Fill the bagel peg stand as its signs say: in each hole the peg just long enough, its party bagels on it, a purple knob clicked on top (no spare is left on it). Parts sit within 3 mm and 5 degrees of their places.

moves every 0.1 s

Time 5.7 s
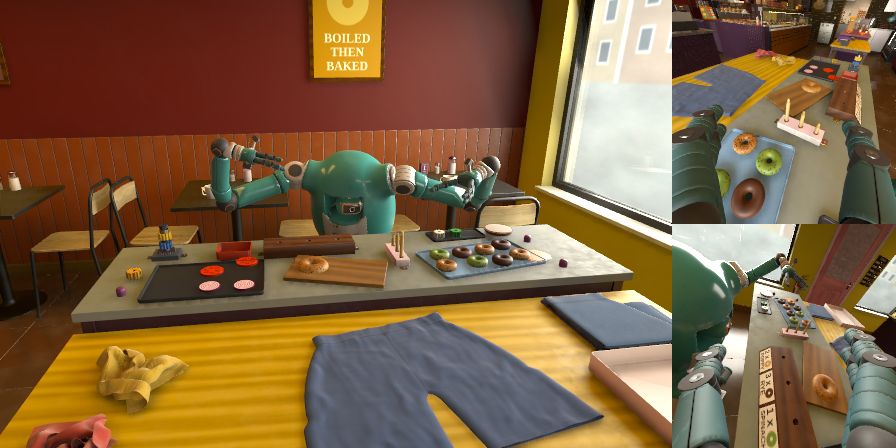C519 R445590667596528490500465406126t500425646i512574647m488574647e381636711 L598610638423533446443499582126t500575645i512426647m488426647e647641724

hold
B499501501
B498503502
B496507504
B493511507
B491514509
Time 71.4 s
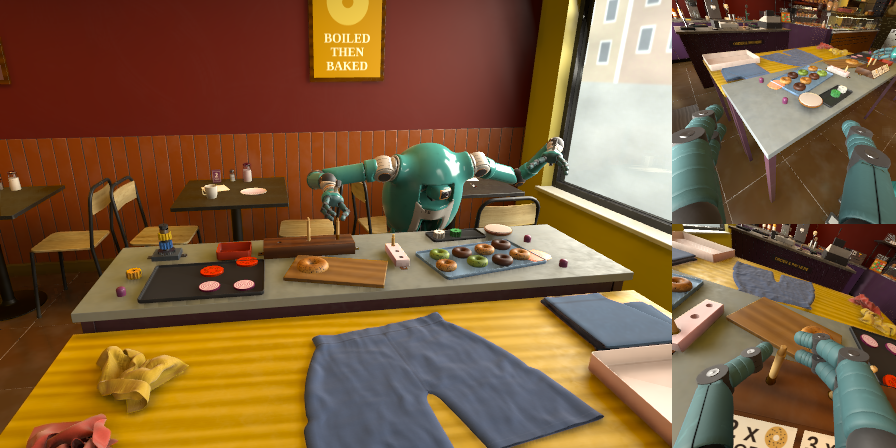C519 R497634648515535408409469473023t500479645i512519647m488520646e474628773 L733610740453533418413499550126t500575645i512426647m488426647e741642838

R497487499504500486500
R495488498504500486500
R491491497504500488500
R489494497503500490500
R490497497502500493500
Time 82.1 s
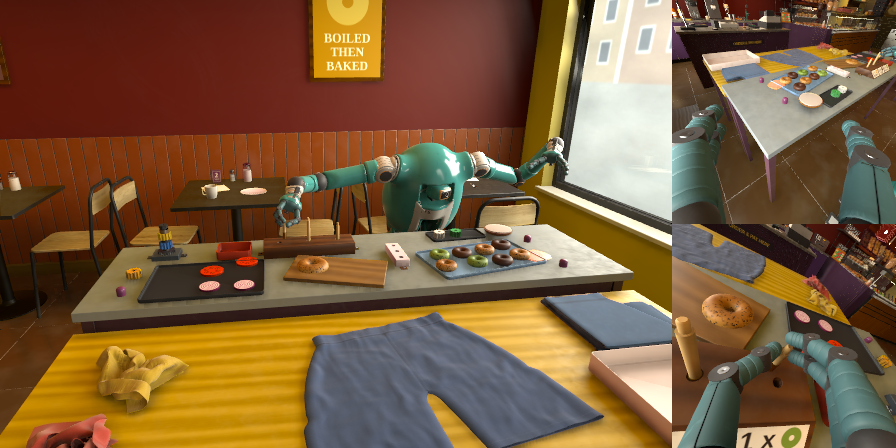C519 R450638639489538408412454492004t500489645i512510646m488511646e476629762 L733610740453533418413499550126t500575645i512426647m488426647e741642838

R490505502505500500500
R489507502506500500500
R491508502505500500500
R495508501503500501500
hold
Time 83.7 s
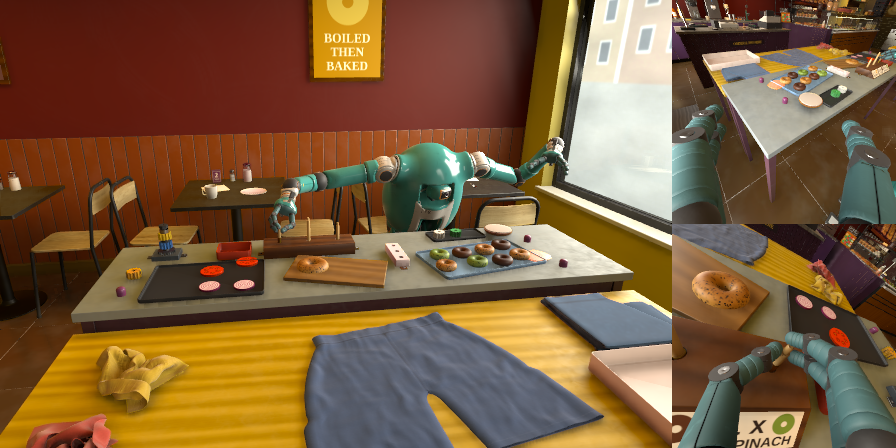C519 R445643640489546412412454487003t500490645i512509646m488511646e476628760 L733610740452533418413499550126t500575645i512426647m488426647e741642838

Rt500509496
R500498500i500496498
hold
hold
Rt500508497i500497499m500492497
R500499500500500499500t500504499i500499500m500496499
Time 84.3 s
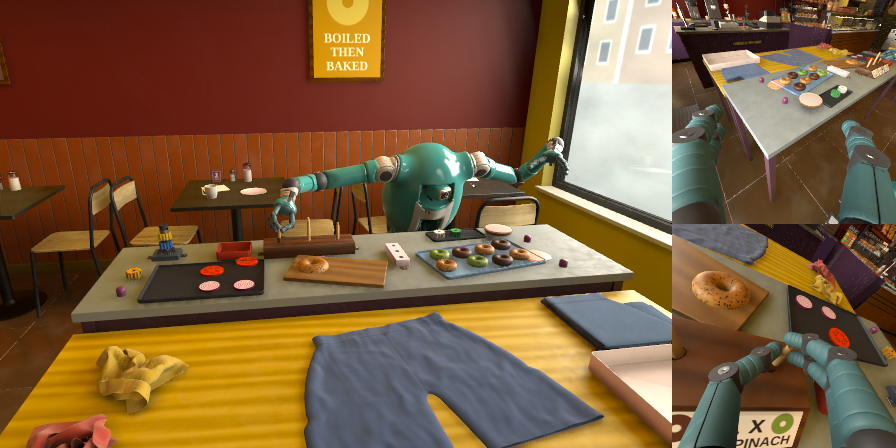C519 R445643640489546412412454487003t500490645i512508646m488511646e476627760 L733609740453533418413499550126t500575645i512426647m488426647e741642838

Rt500499500i500501500m500501500
Rt500498500i500502500m500502500
Rt500497500i500503500m500503500
Rt500496500i500504500m500504500
Rt500493500i500508500m500508500
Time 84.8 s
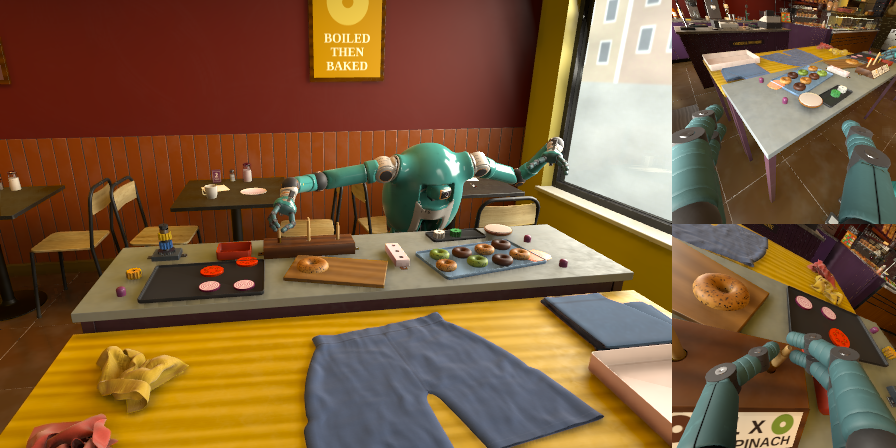C519 R445643640489546412412455487010t500486646i512512646m488514646e476627760 L733610740452533418413499550126t500575645i512426647m488426647e741642838

Rt500494500i500508500m500506500
Rt500495500
hold
hold
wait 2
R500499500501500499500
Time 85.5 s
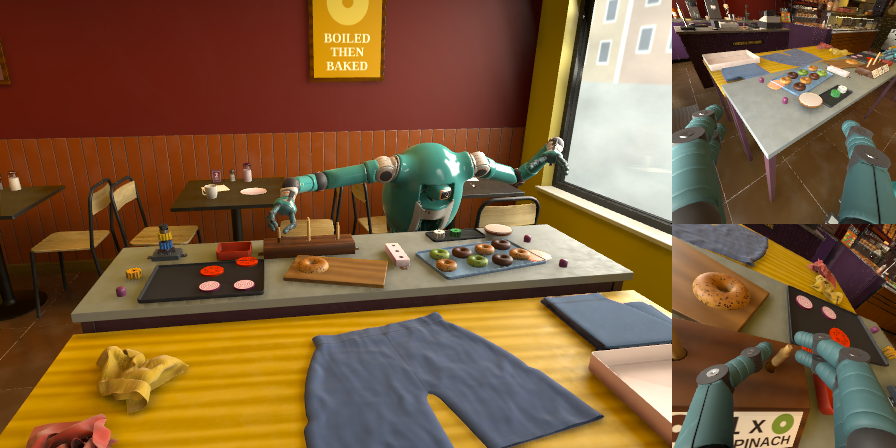C519 R445643640489546412412455487024t500479646i512520646m488520646e476627760 L733610740453533418413499550126t500575645i512426647m488426647e741642838

R500497500501500497500
R499494500501500493500
R498492500501500490500
R498490500502500487500
R498490500502500485500
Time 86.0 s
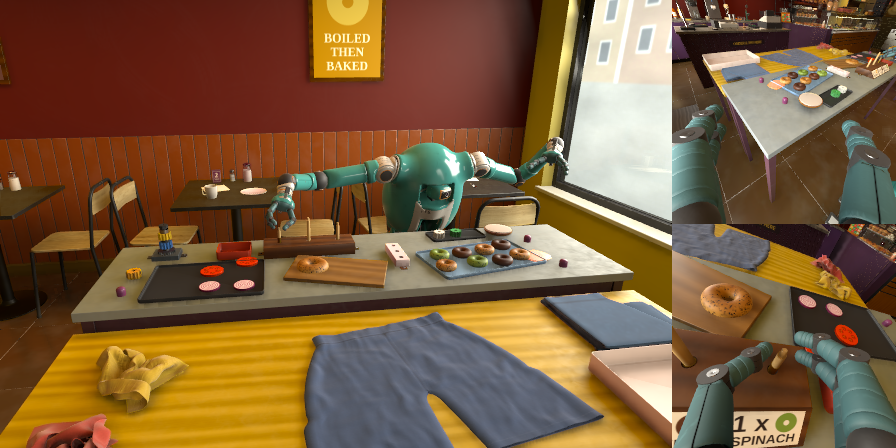C519 R444641640495549413407466486024t500479646i512520646m488520646e477625757 L733610740453533418413499550126t500575645i512426647m488426647e741642838

R496490500502500485500
R495490500503500485500
R492491500503500486500
R487494500502500487500
R487497501501500490500
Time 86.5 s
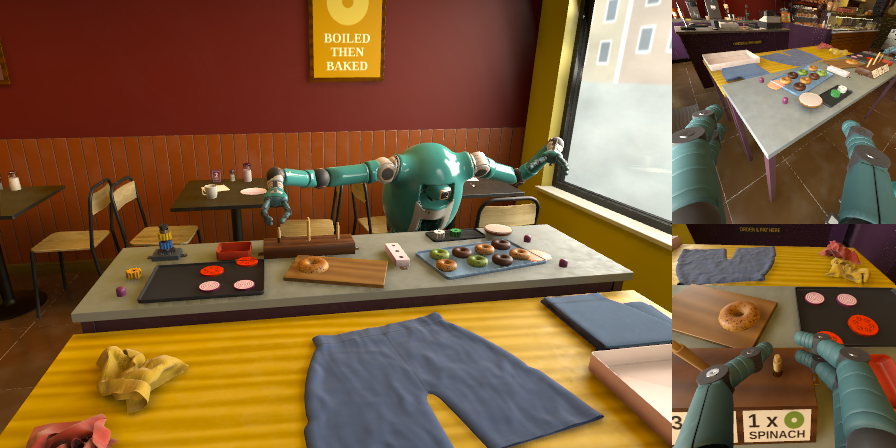C519 R441636640510552415401496485024t500479646i512520646m488520646e480620747 L733610740453533418413499550126t500575645i512426647m488426647e741642838

R490497501500501494500
R494499501500501497500
hold
hold
hold
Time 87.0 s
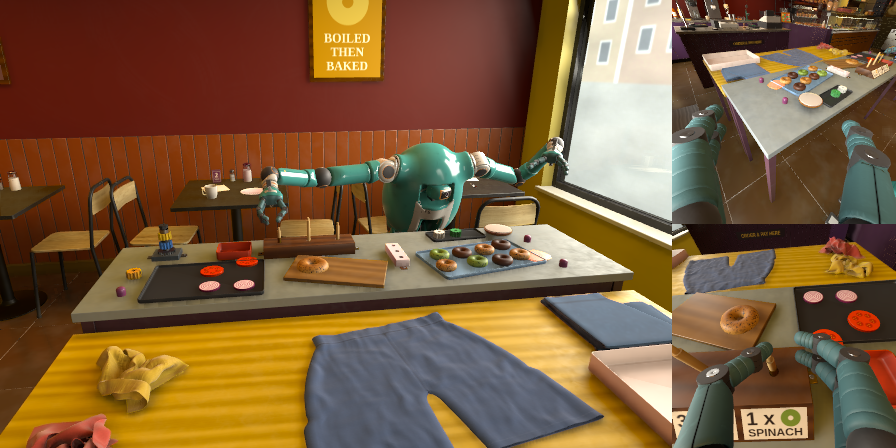C519 R439635640513552415401502486024t500479646i512520646m488520646e481619743 L733610740453533418413499550126t500575645i512426647m488426647e741642838

hold
R500505498
R501510496
R501511497
R500510499
R500509501
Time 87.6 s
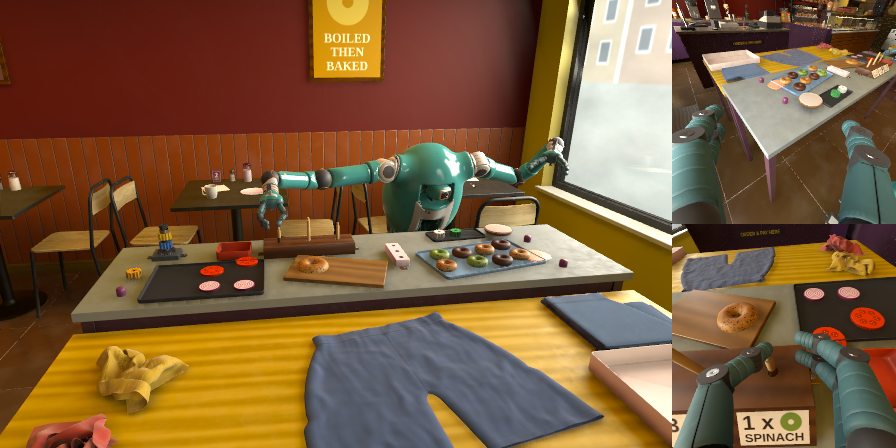C519 R439639639513552415401502486024t500479646i512520646m488520646e482621742 L733610740453533418413499550126t500575645i512426647m488426647e741642838

R500508501
R500509501501500500500
R500511500
R500514500
R499515500
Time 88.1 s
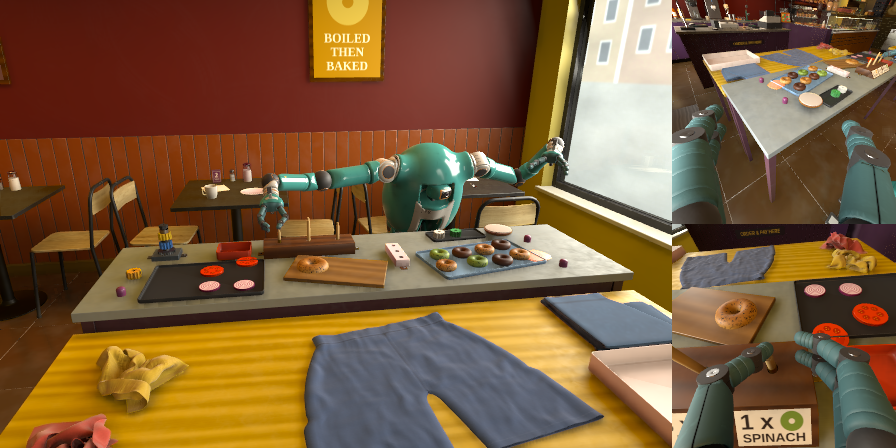C519 R439642639513551415401502486023t500479645i512520646m488520646e481623743 L733610740452533418413499550126t500575645i512426647m488426647e741642838

R499515500
R499514500
R499513500
R498514500t500498501
R498515500
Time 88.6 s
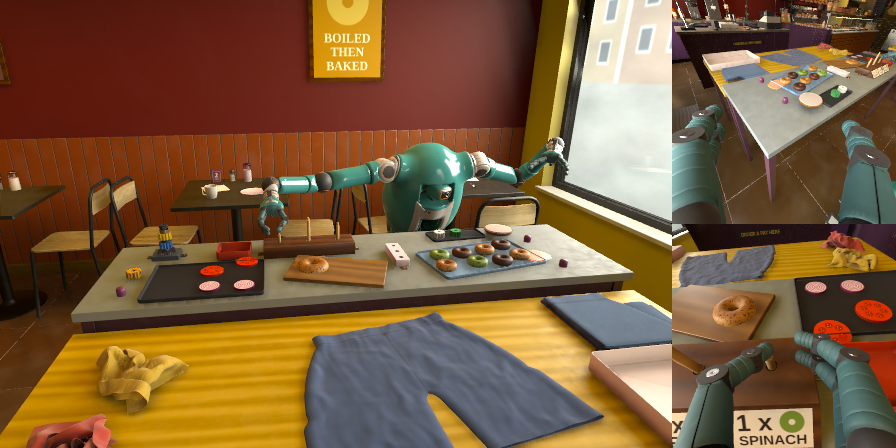C519 R439645639513551415401503486023t500480645i512520646m488520646e481624743 L733610740452533418413499550126t500575645i512426647m488426647e741642838

hold
hold
R498506500t500488501i500509500m500509500
R498497500t500476500i500518500m500517500
R500485500t500466499i500524500m500524500
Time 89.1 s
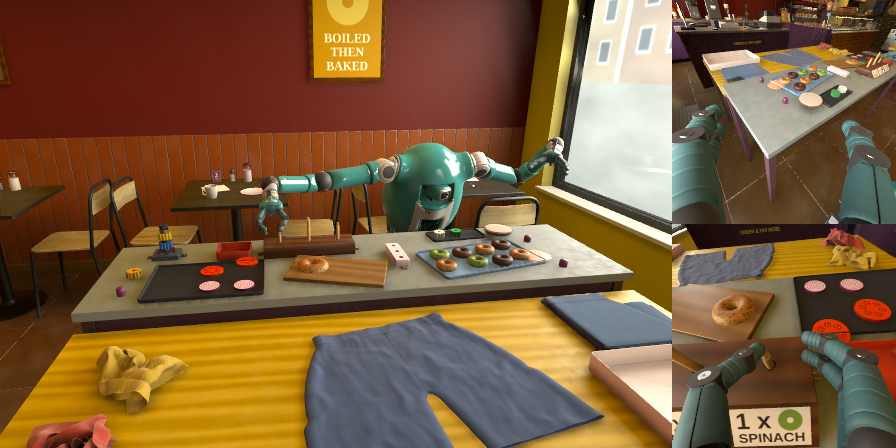C519 R439644639513552416401503486049t500464646i512531647m488531647e481623743 L733610740453533418413499550126t500575645i512426647m488426647e741642838

R503473500t500468497i500519500m500519500
R509467499500499501500t500490499
R516469496500498501500t500504501
R525474494500497501500t500508502
R534479492500496500500t500506501
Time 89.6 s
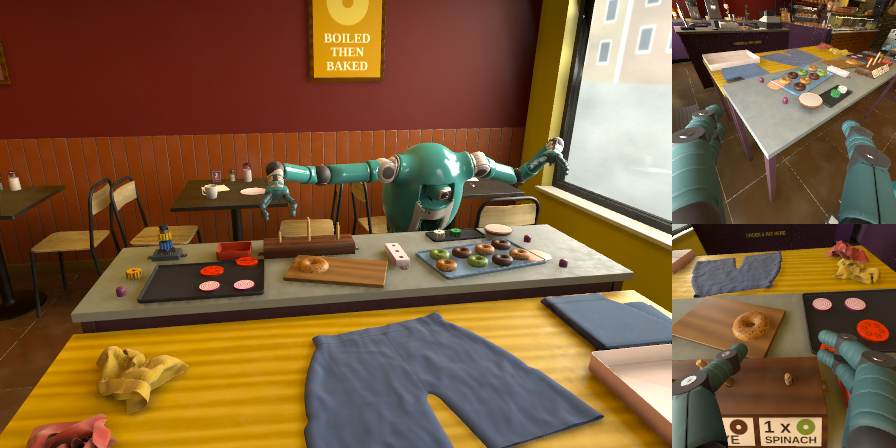C519 R447629637515552416401501483078t500451645i512546647m488546647e480616745 L733609740453533418413499550126t500575645i512426647m488426647e741642838

R541487490500495501500e497500505
R546494488500494501500t500501500e498503503
R549502488501494501500e499505503 Le500501500
R552505488501494501500
R553507488500494501500
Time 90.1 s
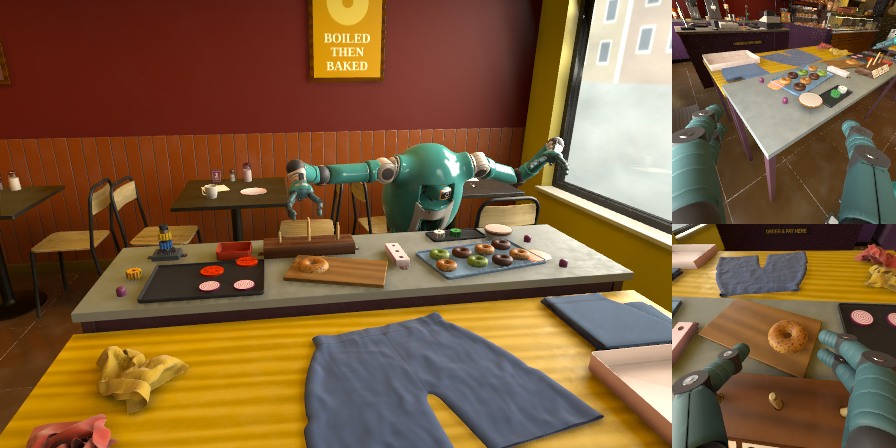C519 R473627631522553419404499473076t500452646i512546647m488546647e480617747 L733609740453533418413499550126t500575645i512426647m488426647e741642838

R553508488500494501500
R553508488500493501500
R554508489500493501500
R554508490500493501500
R553508492500494501500e505498488 Le500500499
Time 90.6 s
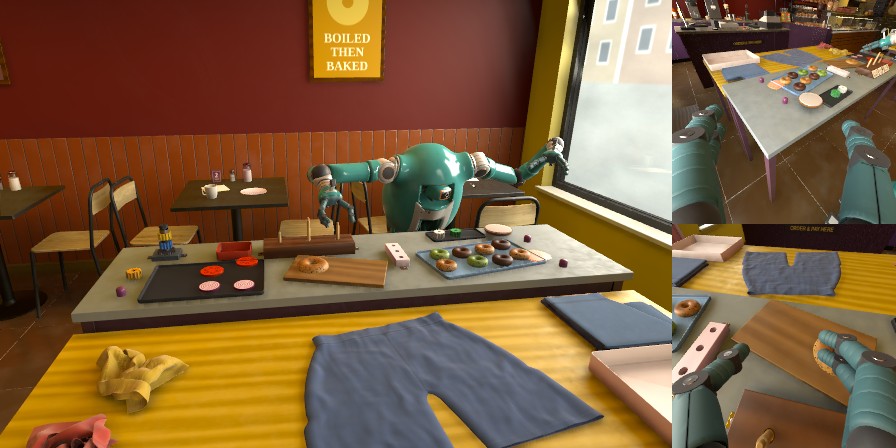C519 R503631625531554422408497462076t500452646i512546647m488546647e481615744 L733610740453533418413499550126t500575645i512426647m488426647e741642838

R552508493500494502500e506501487 Le500500499
R553509494500493502500
R553509496500493501500
R553509497500493501500
R554510499500493501500
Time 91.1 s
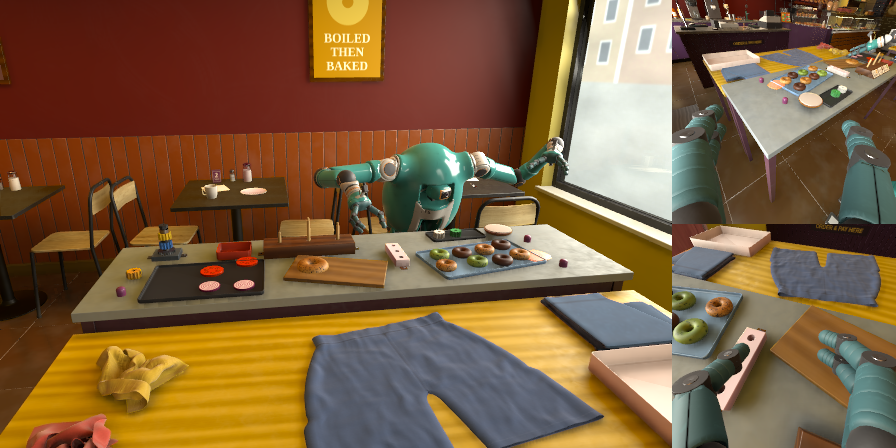C519 R529635622538555425413494452076t500452646i512546647m488546647e485617736 L733610740453533418413499550126t500575645i512426647m488426647e741642838

R554509501500492502500
R554509503500492502500
R554510504500493501500
R553511504500493501500
R553512504500492502500
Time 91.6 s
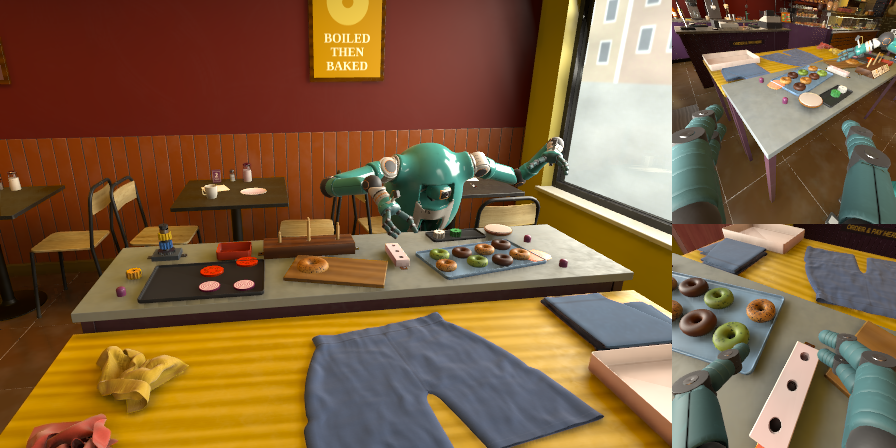C519 R562641624547556432421491439076t500452646i512546647m488546647e492625725 L733610740453533418413499550126t500575645i512426647m488426647e741642838

R553514504500492502500
R551516503499493501500
R546519502499494501500
R540520502500494501500
R528517501500496501500
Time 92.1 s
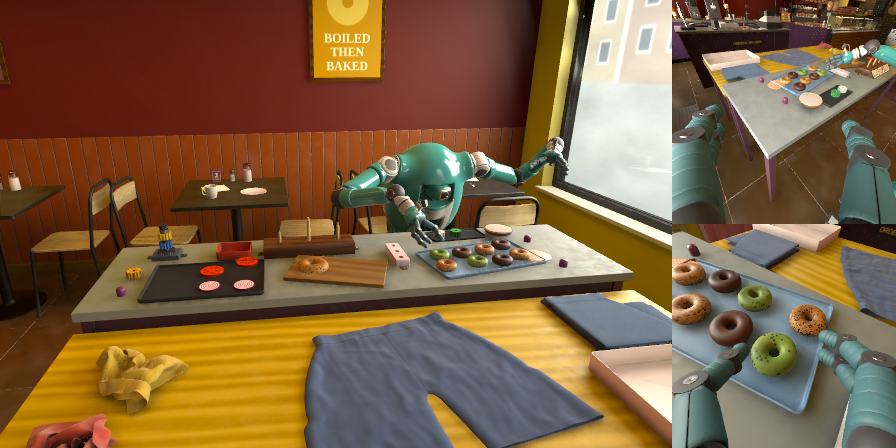C519 R587650626553557437430489430076t500452646i512546647m488546647e503634714 L733610740453533418413499550126t500575645i512426647m488426647e741642838

R517513499
R507507499500499500500
R502502500
hold
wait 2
R502505498
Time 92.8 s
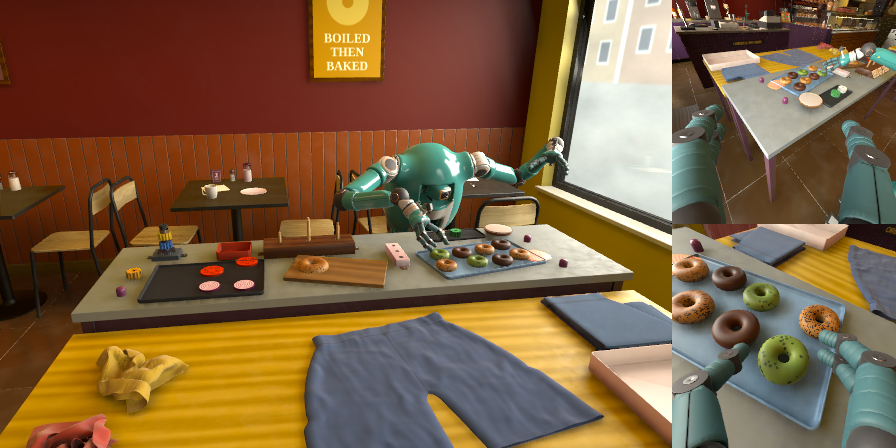C519 R590653626554557438430488429076t500452646i512546647m488546647e506636713 L733610740453533418413499550126t500575645i512426647m488426647e741642838

R504510496
R503513496
R501514498
R500513500
R500510500
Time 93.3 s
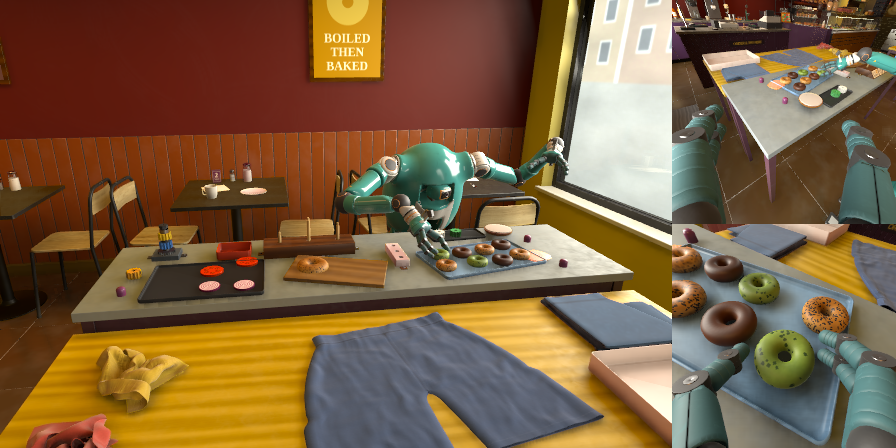C519 R591659624554557438430488429076t500452646i512546647m488546647e508640713 L733610740453533418413499550126t500575645i512426647m488426647e741642838

R500506500
hold
hold
Rt500504500i500496500m500496500
Rt500510500i500495500m500495500
Ri500495500m500495500
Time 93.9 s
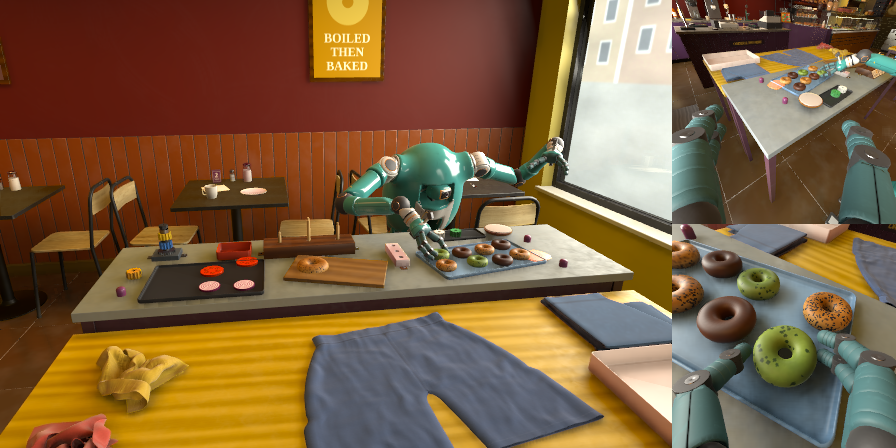C519 R591661624554557438430488429070t500456646i512543647m488543647e508640713 L733610740453533418413499550126t500575645i512426647m488426647e741642838

Rt500504500i500495500m500495500
Rt500499500i500495500m500499500
Rt500502500i500499500
Rt500506499i500498500m500497500
Rt500508499i500497500m500495500
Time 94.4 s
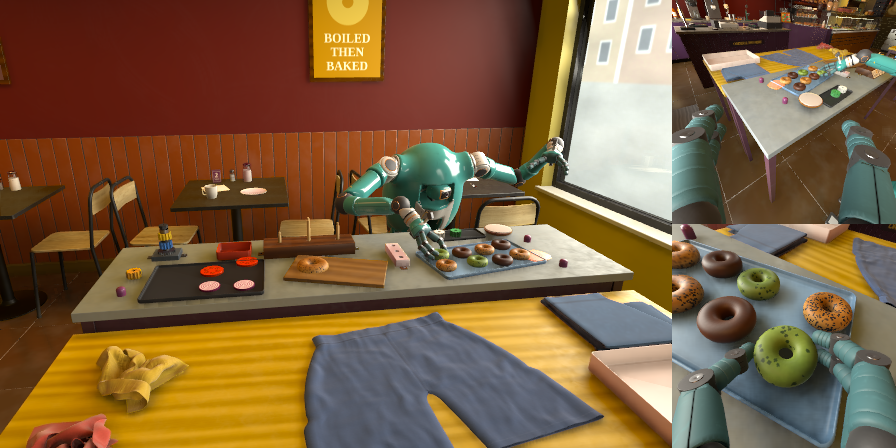C519 R591661624554557438430488429062t500461645i512538647m488542647e508640713 L733610740453533418413499550126t500575645i512426647m488426647e741642838

Rt500507499i500496500m500494500
Rt500506499m500492499
Rt500506499i500497499m500491499
hold
Ri500498500
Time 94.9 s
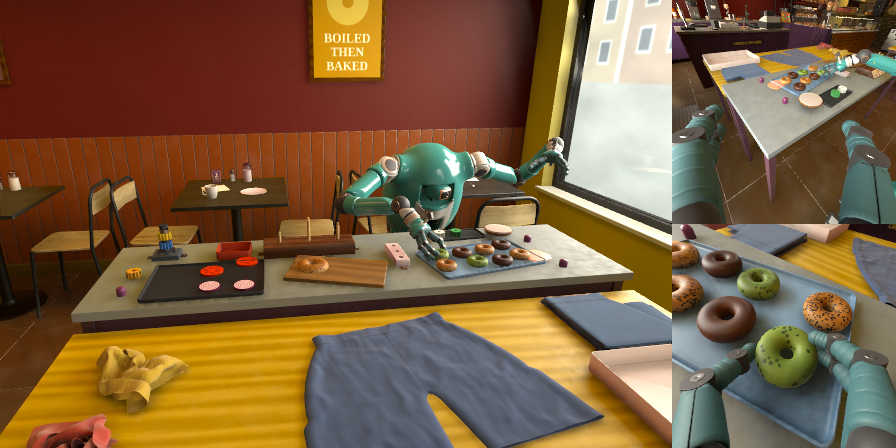C519 R591661624554557438430488429057t500463645i512534646m488541646e508640713 L733610740453533418413499550126t500575645i512426647m488426647e741642838

R500499500i500499500
R500492500t500505500m500494500
R499483500t500504500
R492474502500503501500t500503500i500501500m500495500
R484468505501506501500t500502500
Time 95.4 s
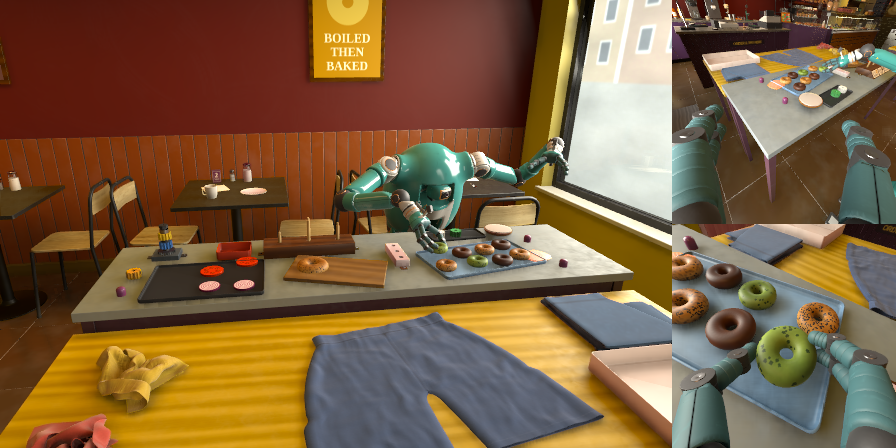C519 R589653625551558436428488431057t500464645i512534646m488541647e507637712 L733610740452533418413499550126t500575645i512426647m488426647e741642838

R473469508503509502500i500502500m500496500
R464473509504511503500t500501500
R458478510504513503500m500497500
R455483511504514503500t500502500m500496500
R453486512505515503500t500503500
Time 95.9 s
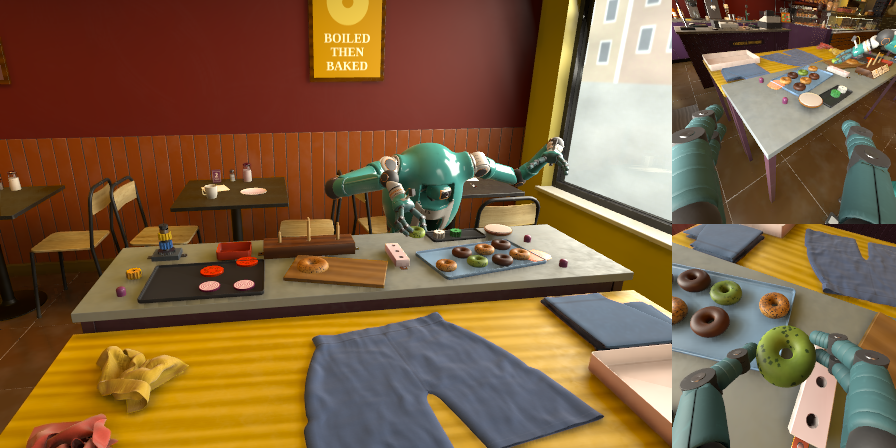C519 R570641629535563431416488446058t500463645i512536646m488540647e497625719 L733610740452533418413499550126t500575645i512426647m488426647e741642838

R452487512505516503500i500499500m500495499
R451487511505515503500
R451488512505514502500
R451487511504513501500m500497500
R452488511503511501500i500501500
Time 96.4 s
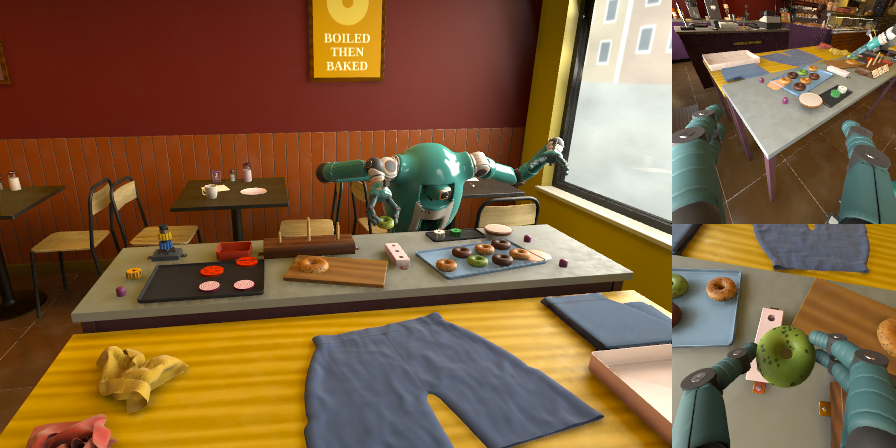C519 R540633636512571430405489472057t500463646i512535646m488540646e487610732 L733610740452533418413499550126t500575645i512426647m488426647e741642838

R457489510502509501500
R463490509501507501500t500501500m500497500
R466491508501506501500
R464491508500505500500e514430535
R460490509499505500500e517440533
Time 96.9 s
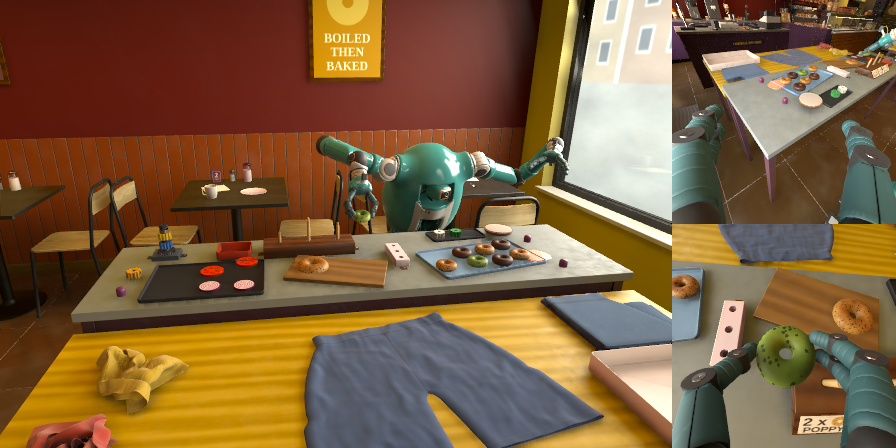C519 R519629641503572430402488483058t500463646i512536646m488540647e487583749 L733609740452533418413499550126t500575645i512426647m488426647e741642838

R454487511497504499500
R450488512497503499500t500502500
R447487512496503500500
R448488512496501500500
R448489512495500499500
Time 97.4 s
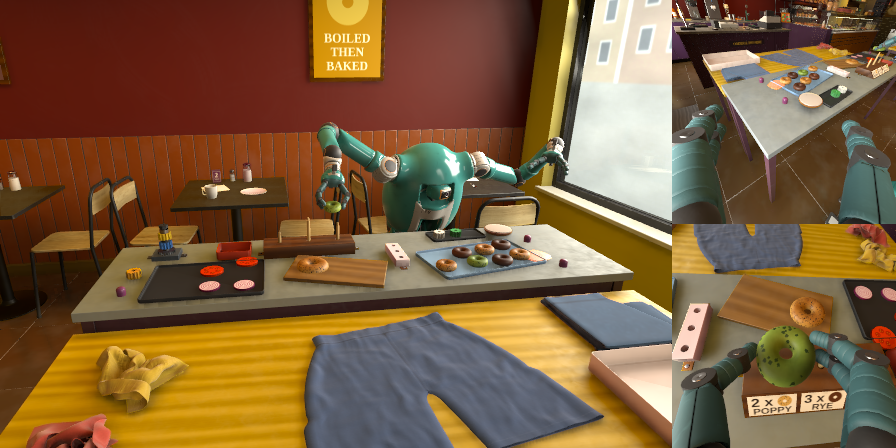C519 R492622647502567426401488487058t500463646i512536646m488540647e490571764 L733610740452533418413499550126t500575645i512426647m488426647e741642838

R448491513494500499500
R448496513494500500500
R448503513495500500500
R450513512496500500500
R453523511496501500500
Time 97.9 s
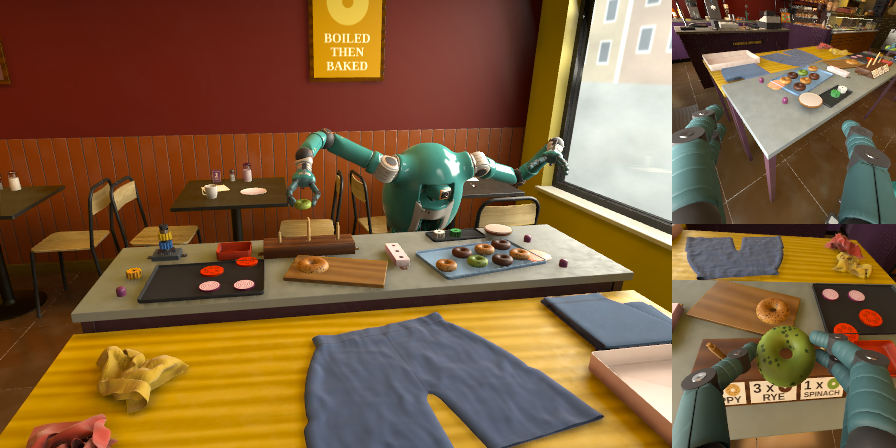C519 R465623653503559419401489488058t500463646i512536646m488540647e484580773 L733610740452533418413499550126t500575645i512426647m488426647e741642838

R462530509
R472534507498502500500
R482530504
R489522502500501501500
R495512501
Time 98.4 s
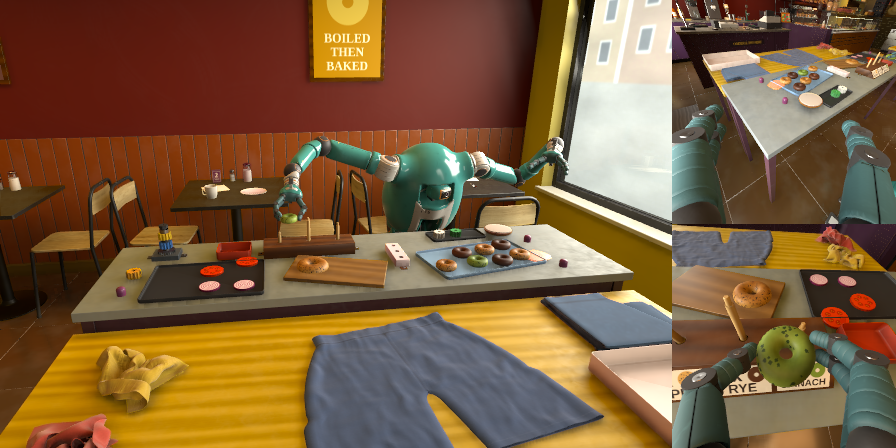C519 R454637656501557418401488490058t500463646i512536646m488540647e481588772 L733610740452533418413499550126t500575645i512426647m488426647e741642838

hold
R500500501
hold
R500500500
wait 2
R498500494
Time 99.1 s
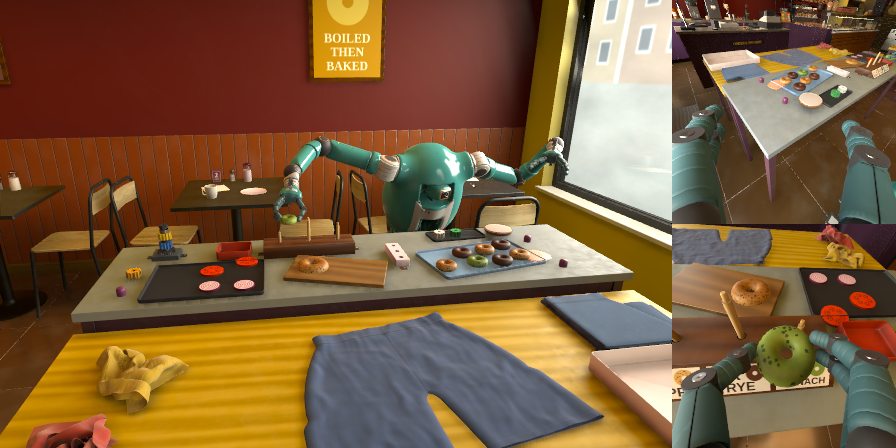C519 R454638656501557418401488490058t500463646i512536646m488540647e481588772 L733610740453533418413499550126t500575645i512426647m488426647e741642838

R495499486
R491499476
R488500469
R488502468
R490503473
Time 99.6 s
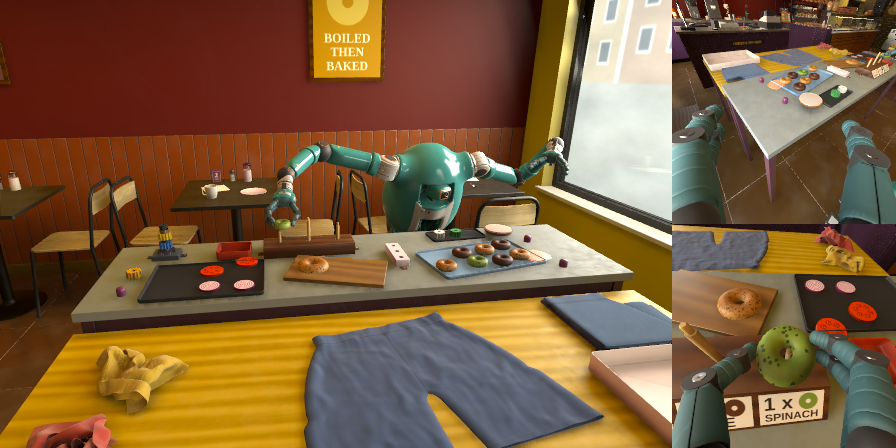C519 R448638641501557418401488490058t500463646i512536646m488540647e481592758 L733610740453533418413499550126t500575645i512426647m488426647e741642838

R493506483
R496510492
R499512498
R499513500
R500514500
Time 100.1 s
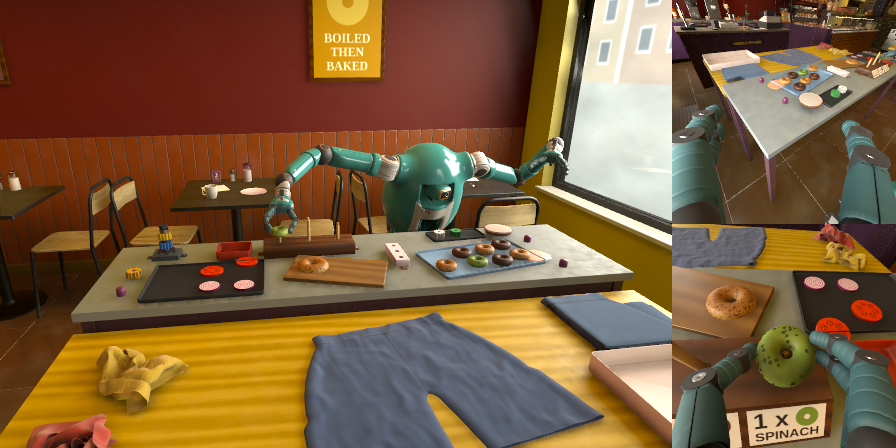C519 R447643638501557418401488490058t500463646i512536646m488540647e482594751 L733610740453533418413499550126t500575645i512426647m488426647e741642838

R500515499
R499515500
R499513500m500498500
R499508500t500501500m500499500
Rt500499500i500501500m500501500
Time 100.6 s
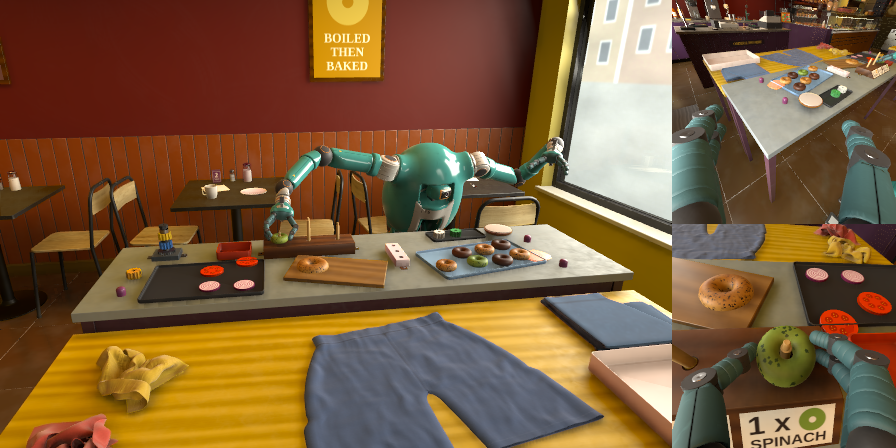C519 R447650638501557418401488490058t500463646i512536646m488540647e482595748 L733610740453533418413499550126t500575645i512426647m488426647e741642838

R500500500t500498500i500503500m500502500
Rt500496500i500504500m500504500
Rt500495500i500505500m500505500
Rt500490500i500509500m500508500
Rm500504500
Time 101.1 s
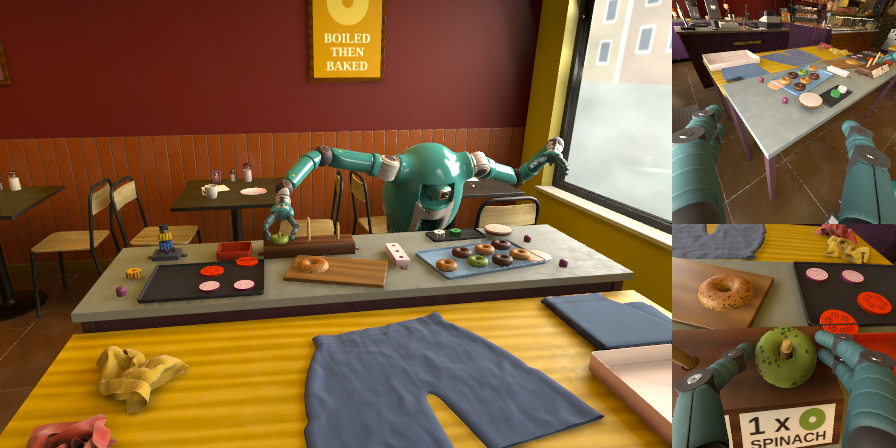C519 R447650638501557418401488490074t500455646i512544646m488547647e482595748 L733610740453533418413499550126t500575645i512426647m488426647e741642838

hold
hold
hold
hold
R500492500
R500482500
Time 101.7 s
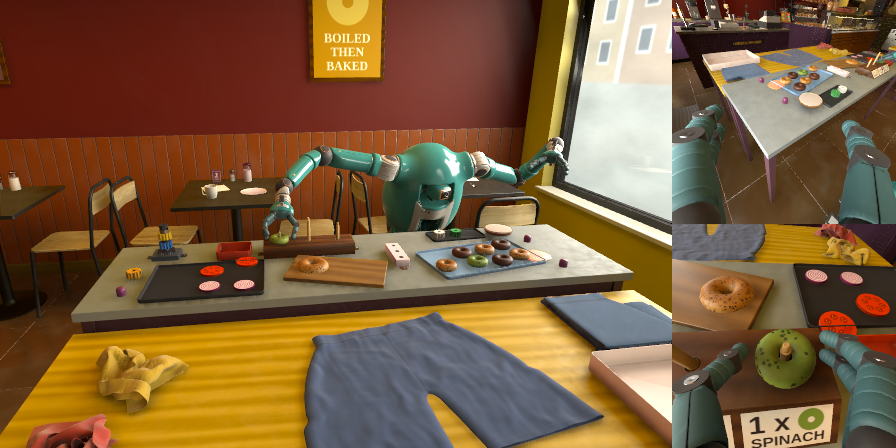C519 R447648638501557418401488490079t500451646i512547646m488548647e482595749 L733610740453533418413499550126t500575645i512426647m488426647e741642838

R503471500500500499500
R506462500
R512458500500499500500
R520459499i500499501
R530466498501498500500t500504500i500496501m500497500
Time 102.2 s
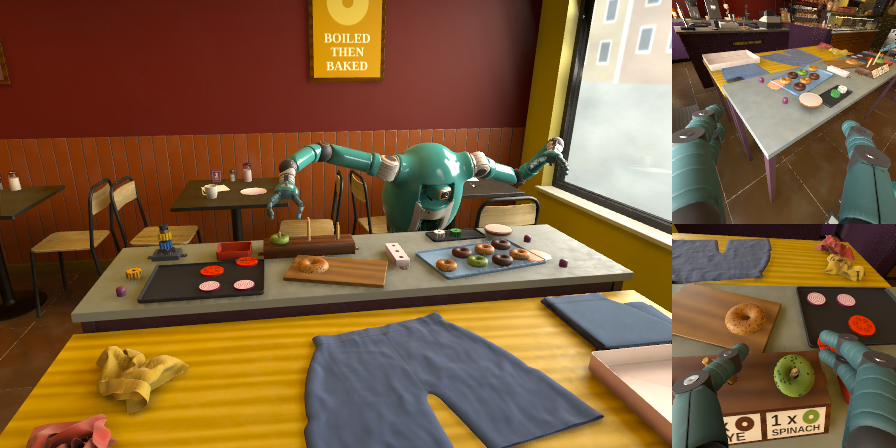C519 R454628638502557418401488490078t500452646i512546647m488548647e482591754 L733610740453533418413499550126t500575645i512426647m488426647e741642838

R540474497501497500500t500501500i500499501m500498500
R547486497501497500500t500503500i500498500m500498500e499497510
R551495497501497500500t500499500i500501500
R553502496501497500500
R554508496502496500500
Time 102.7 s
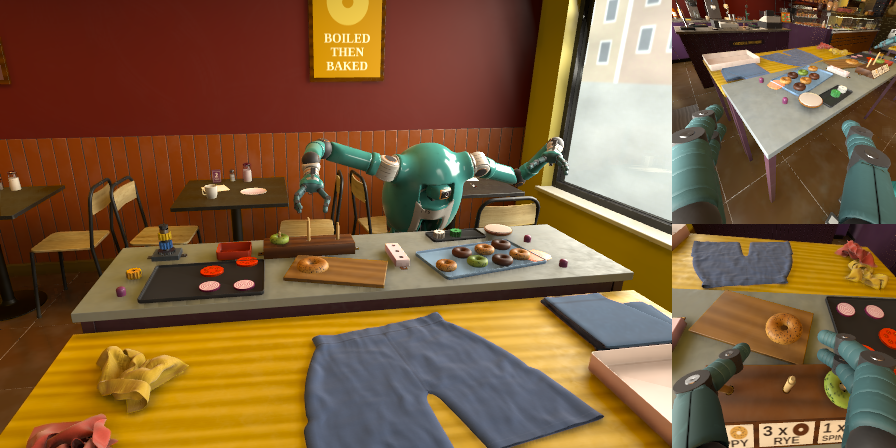C519 R480623636506559420402488484075t500453646i512545647m488546647e482589759 L733610740453533418413499550126t500575645i512426647m488426647e741642838

R554510497501496499500
R554510497501497499500
R554509497501497500500
R554509496502496500500
R554510496502496500500
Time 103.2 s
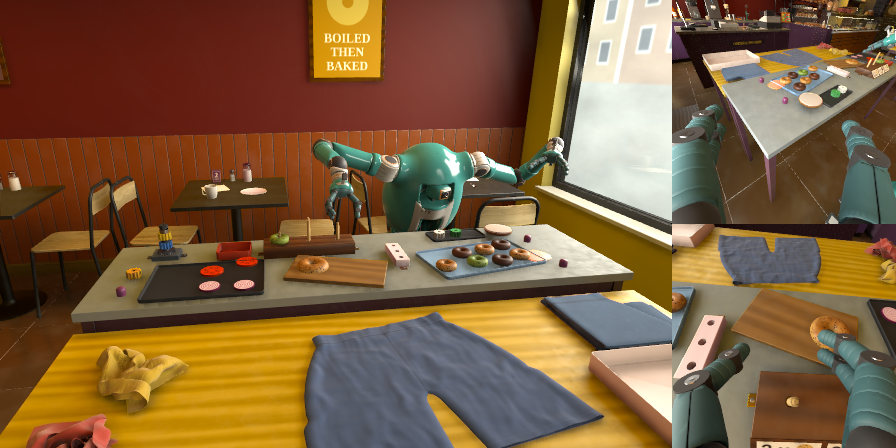C519 R509628634511561421403488477076t500453646i512545647m488546647e483588754 L733610740453533418413499550126t500575645i512426647m488426647e741642838

R554510497501497500500
R553510497501497500500
R553510497502497500500
R553510496502497500500
R554509496501497500500e510510470
